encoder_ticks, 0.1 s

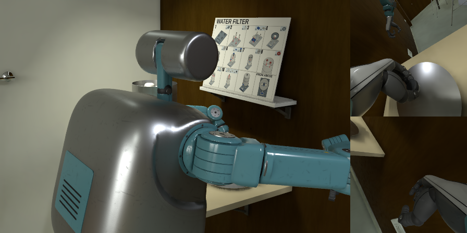R joints 96 30 -90 77 -117 52 -146, 686 -128 72, 0 0 -100, 93 36 0, 20, tips 16 23 106, 17 72 108, 6 43 74. L joints 88 49 -79 66 113 -64 -63, 618 294 52, 0 0 -100, -33 94 0, 26, tips 16 -24 124, 24 -66 126, 6 -64 125. Torso joints 167. Base. Camera -395 -864 618, 53 82 -23, 84 -54 1
3141,2386,1028,2925,718,2640,389,20,16,23,106,17,72,108,6,43,74,3048,2605,1153,2803,3333,1320,1328,26,16,-24,124,24,-66,126,6,-64,125,167,0,0,2048

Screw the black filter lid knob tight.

3141,2386,1028,2926,718,2640,390,20,16,23,106,17,72,108,6,44,73,3064,2501,1177,2611,3365,1132,1061,11,17,-45,118,22,-54,122,6,-53,121,167,0,0,2048
